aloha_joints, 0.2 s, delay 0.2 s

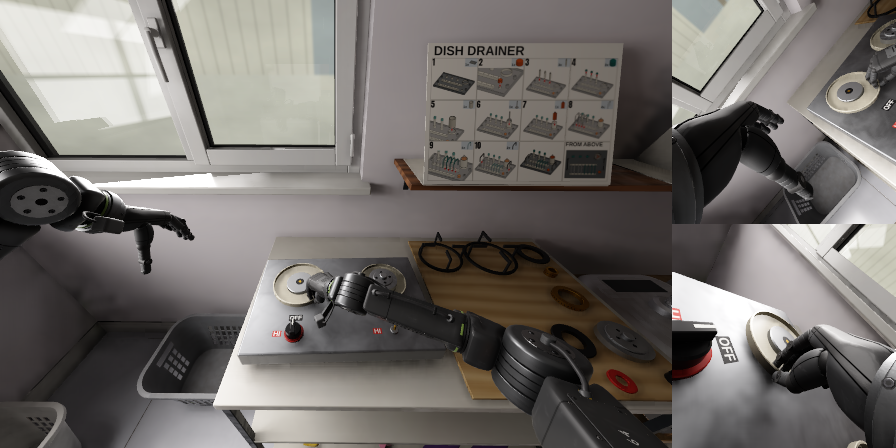R joints 65 8 -86 87 36 -43 39, 514 173 855, 16 21 -97, 59 76 26, 0, tips 12 33 104, 20 45 105, 5 45 106, -8 36 47, -19 36 43. L joints -67 79 95 125 87 -81 24, 387 417 1086, 0 0 -100, -100 0 0, 81, tips 13 10 103, 18 -89 104, 3 -90 105, -11 -90 102, -24 -88 86. Torso joints 687. Base. Camera 139 23 1375, 80 19 -56, 23 -97 0
[-1.171, 1.372, 1.654, 2.177, 1.521, -1.413, 0.413, 1.00, 0.013, 0.010, 0.103, 0.018, -0.089, 0.104, 0.003, -0.090, 0.105, -0.011, -0.090, 0.102, -0.024, -0.088, 0.086, 1.142, 0.147, -1.505, 1.519, 0.626, -0.755, 0.682, 0.00, 0.012, 0.033, 0.104, 0.020, 0.045, 0.105, 0.005, 0.045, 0.106, -0.008, 0.036, 0.047, -0.019, 0.036, 0.043, 0.687, 0.000, 0.000, 0.000]

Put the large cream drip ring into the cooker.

[-1.171, 1.372, 1.654, 2.176, 1.521, -1.412, 0.412, 1.00, 0.013, 0.010, 0.103, 0.018, -0.089, 0.104, 0.003, -0.090, 0.105, -0.011, -0.090, 0.102, -0.024, -0.088, 0.086, 1.142, 0.146, -1.505, 1.518, 0.628, -0.755, 0.682, 0.19, 0.012, 0.024, 0.104, 0.020, 0.054, 0.105, 0.005, 0.055, 0.105, -0.008, 0.035, 0.048, -0.018, 0.034, 0.047, 0.687, 0.000, 0.000, 0.000]
